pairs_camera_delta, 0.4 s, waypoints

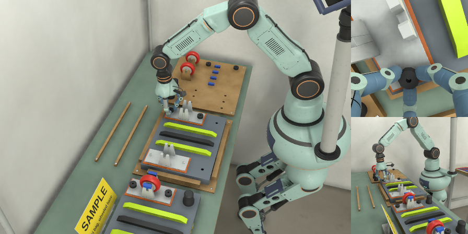R -23 -34 1543, 12 75 65, -94 30 -17, 19, tips 0 -19 147, 16 7 146, -13 8 145. Base. Camera 1074, 1 -73 -68

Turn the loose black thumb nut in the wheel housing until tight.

position x=+1 y=+0 z=+0 rotation rx=+4.5 ry=+27.7 rz=+23.1 grip=-15 thumb thumb_x=+0 thumb_y=+16 thumb_z=-8 index index_x=-19 index_y=-9 index_z=-11 middle middle_x=+17 middle_y=-12 middle_z=-10 | base forward=+0 left=+0 turn_left=+0.0
